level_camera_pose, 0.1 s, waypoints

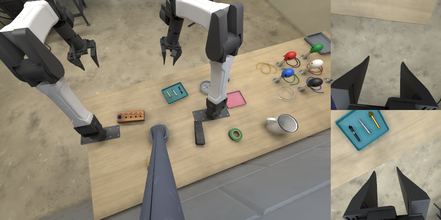R 20 498 464, -19 97 -16, -98 -20 -9, 49. L -393 496 436, 5 100 0, -97 5 -23, 75. Camera 619, 0 93 36, 100 0 0
R505625366481597484402480491049 L402624359505600500403505477075

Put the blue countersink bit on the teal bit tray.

R489625354477594474403476498040
